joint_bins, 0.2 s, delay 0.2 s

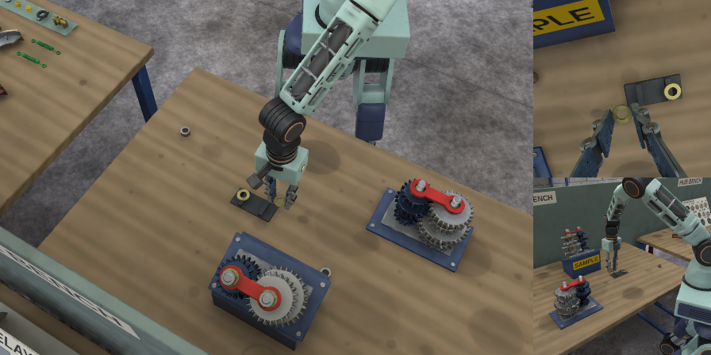R joints -15 46 -43 102 42 48 -25, 513 -139 74, 1 1 -100, -39 -92 -1, 30. Torso joints 380. Base. Camera 1111 -132 1131, -52 -3 -85, -6 100 0

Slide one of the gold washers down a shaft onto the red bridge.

106 123 119 123 123 140 152 37 128 128 128 128
